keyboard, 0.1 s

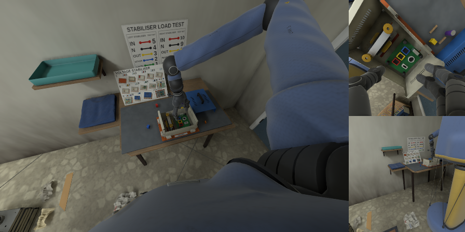R 53 648 529, 18 98 3, 57 -13 81, 88, tips 0 -66 177, 15 54 178, -15 35 178. Base. Head -17 53. Camera 1591, 0 80 60, 100 0 0

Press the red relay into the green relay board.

> a14 r1 w13 e8 j1 x21 thumb 0 3 0 index 0 -4 0
